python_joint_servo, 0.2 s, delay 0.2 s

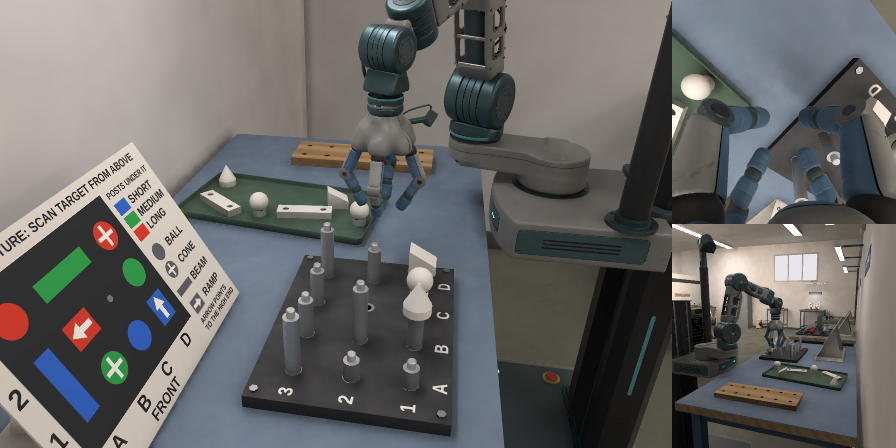R joints 13 -72 6 114 -1 60 -25, 388 250 126, 0 1 -100, 9 100 1, 50, tips 0 -34 157, 35 0 157, 0 35 157, -35 0 157. Torso joints 577. Base. Camera 296 1174 571, 16 -87 -47, -98 -19 0
arm.servo_j([0.224, -1.263, 0.099, 1.983, -0.012, 1.049, -0.430])
arm.gripper.move(0.050)
arm.move_thumb(0.000, -0.034, 0.157)
arm.move_index(0.035, 0.000, 0.157)
arm.move_middle(0.000, 0.035, 0.157)
arm.move_ring(-0.035, 0.000, 0.157)
torso.move(0.577)
base.move(0.000, 0.000, 0.000)

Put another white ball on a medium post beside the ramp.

arm.servo_j([0.402, -1.171, 0.055, 2.106, -0.010, 0.979, -0.346])
arm.move_thumb(0.000, -0.035, 0.157)
arm.move_index(0.034, 0.000, 0.157)
